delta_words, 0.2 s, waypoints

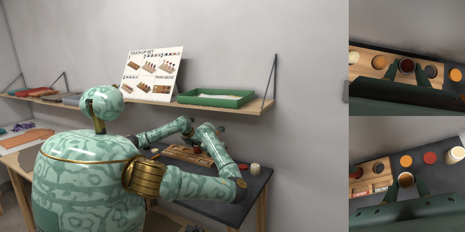R 180 542 1038, 35 83 44, 78 0 -63, 43. L 83 548 1209, 35 83 44, 78 1 -63, 43. Base. Camera 613, -2 28 96, 100 9 0

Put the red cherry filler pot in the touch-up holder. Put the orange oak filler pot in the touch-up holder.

R right 0 close 9 L right 2 down 1 near 2 tipaway 0 close 9 B500500500
